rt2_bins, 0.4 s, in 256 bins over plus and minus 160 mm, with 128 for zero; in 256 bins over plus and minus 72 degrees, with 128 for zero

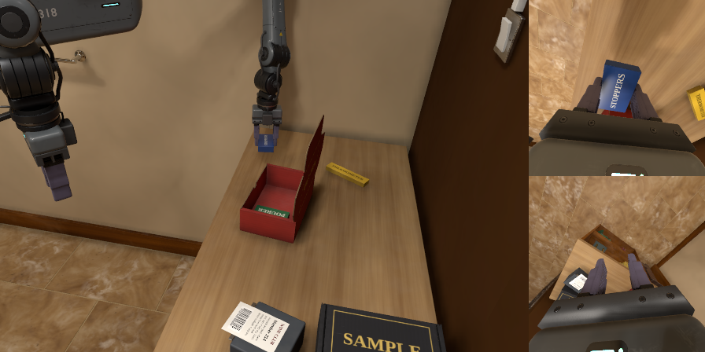R 363 -204 351, 0 0 -100, -99 12 0, 40. L 150 499 93, 6 -4 -100, 64 77 0, 51. Base. Camera 1034 -348 797, -59 57 -57, 67 74 4

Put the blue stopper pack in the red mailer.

0 128 128 128 128 128 128 147 150 156 142 128 128 180 133 128 128 128
